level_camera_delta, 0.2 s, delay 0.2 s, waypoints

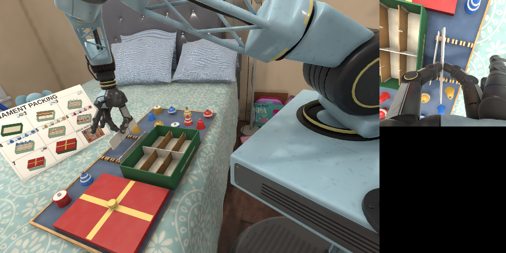R -350 427 704, -1 98 -17, -97 3 22, 0, tips 0 -12 175, 30 112 167, 0 8 177, -30 112 167. Base. Camera 570, -6 54 84, 99 12 0

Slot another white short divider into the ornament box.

R540490500501466502500t500518491i500488507m500473484r500487507 B499500500
